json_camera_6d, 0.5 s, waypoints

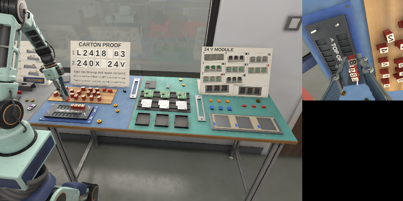R -497 -27 1184, 21 86 47, 11 -50 86, 20. Base. Camera 746, -2 -81 -59
{"arm": {"position": [-0.497, -0.027, 1.184], "rotation": [-0.970, 0.131, 0.205, 0.115, -0.495, 0.861], "gripper": 0.020}, "base": [0.000, 0.000, 0.000]}

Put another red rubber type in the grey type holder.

{"arm": {"position": [-0.487, -0.008, 1.173], "rotation": [-0.964, 0.157, 0.216, 0.118, -0.479, 0.870], "gripper": 0.011}, "base": [0.000, 0.000, 0.000]}
